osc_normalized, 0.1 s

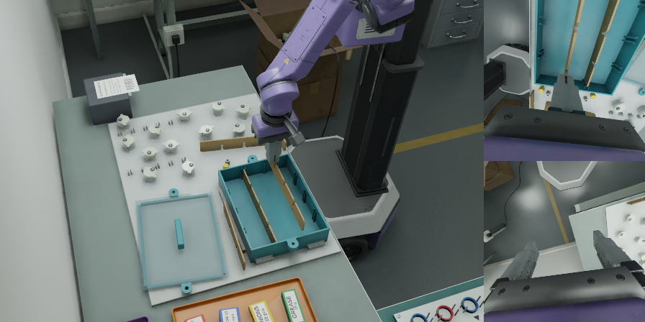R 330 -75 274, 0 0 -100, 0 100 0, 94. L 386 440 111, 0 -1 -100, 99 11 0, 2. Base. Camera 646 1285 1036, -15 -67 -73, -98 20 1

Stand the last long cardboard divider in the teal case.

[0.000, 0.000, 0.000, 0.000, 0.000, 0.000, -1.00, 0.000, 0.000, 0.000, 0.000, 0.000, 0.000, 0.99, 0.000, 0.000, 0.000]
